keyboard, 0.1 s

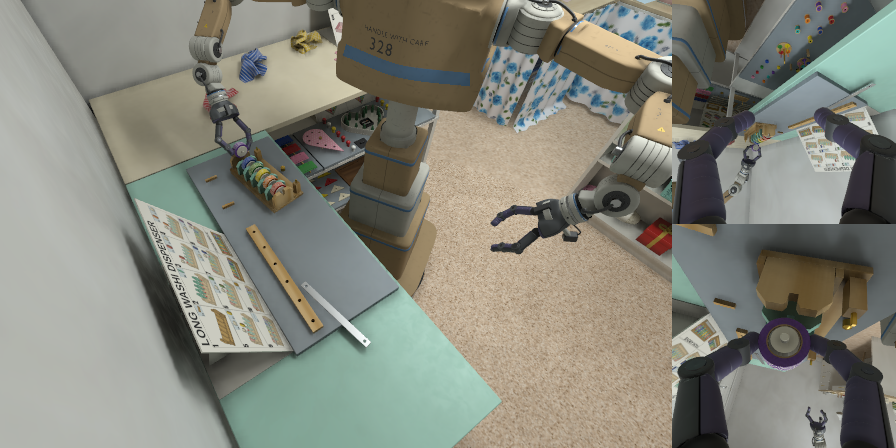R -311 761 888, 34 75 -57, 72 18 67, 42, tips 0 -29 146, 0 29 146. L 377 668 480, -62 77 17, -27 0 -96, 57, tips 0 37 146, 0 -36 146. Base. Camera 1675, 0 80 61, 100 0 0

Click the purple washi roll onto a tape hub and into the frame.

R> f2 x15
